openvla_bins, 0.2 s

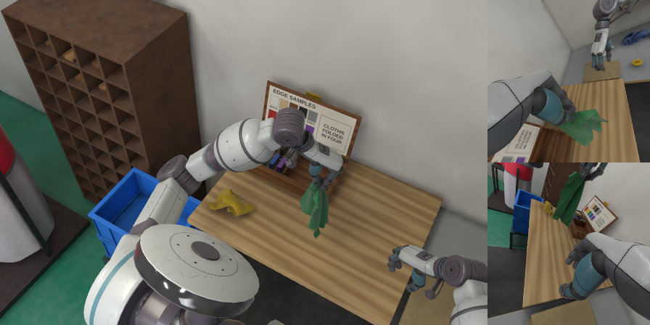R 480 344 1437, -5 63 78, -45 -71 54, 52, tips 21 22 154, 30 94 155, 6 94 154. L 241 63 1454, 1 64 77, -100 0 1, 0, tips 19 -47 154, 31 -61 155, 6 -63 154. Base. Camera 1524, -1 -64 -77

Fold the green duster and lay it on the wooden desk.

119 121 134 133 125 151 128 128 128 128 128 128 128 128 128 128 125 125 130 128 120 118 0 128 128 128 128 128 128 128 128 128 128 128 128
